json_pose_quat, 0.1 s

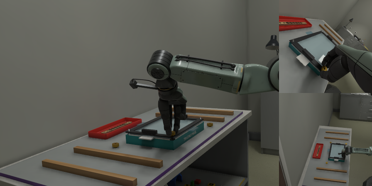R 590 -157 82, 0 0 -100, -17 -98 0, 21, tips 20 36 148, 31 75 149, 8 76 150, -13 52 68. Base. Camera 451 879 370, 22 -96 -15, -97 -22 -6
{"arm": {"position": [0.590, -0.157, 0.082], "rotation": [0.002, -0.996, 0.088, 0.002], "gripper": 0.021, "thumb": [0.020, 0.036, 0.148], "index": [0.031, 0.075, 0.149], "middle": [0.008, 0.076, 0.150], "ring": [-0.013, 0.052, 0.068]}, "base": [0.000, 0.000, 0.000]}

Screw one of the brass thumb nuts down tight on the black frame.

{"arm": {"position": [0.589, -0.157, 0.089], "rotation": [0.002, -0.997, -0.081, 0.000], "gripper": 0.030, "thumb": [0.020, 0.032, 0.148], "index": [0.031, 0.080, 0.149], "middle": [0.008, 0.082, 0.149], "ring": [-0.013, 0.050, 0.074]}}
